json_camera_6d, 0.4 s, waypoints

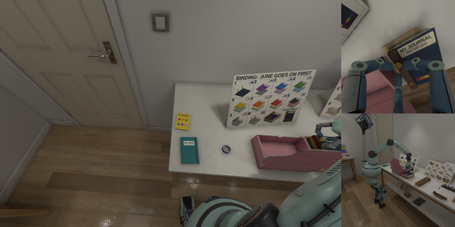R 726 125 676, 0 56 83, 44 75 -50, 24, tips 0 -20 132, 18 8 132, -17 10 132. Base. Head 0 56. Camera 726, 0 -56 -83
{"arm": {"position": [0.726, 0.125, 0.676], "rotation": [0.898, -0.365, 0.245, 0.439, 0.745, -0.501], "gripper": 0.024, "thumb": [0.000, -0.020, 0.132], "index": [0.018, 0.008, 0.132], "middle": [-0.017, 0.010, 0.132]}, "base": [0.000, 0.000, 0.000], "head": [-0.007, 0.980]}

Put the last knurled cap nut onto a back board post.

{"arm": {"position": [0.700, 0.134, 0.662], "rotation": [0.629, -0.646, 0.433, 0.778, 0.521, -0.351], "gripper": 0.040, "thumb": [0.000, -0.028, 0.133], "index": [0.024, 0.013, 0.132], "middle": [-0.024, 0.014, 0.132]}, "base": [0.000, 0.000, 0.000], "head": [0.009, 0.969]}
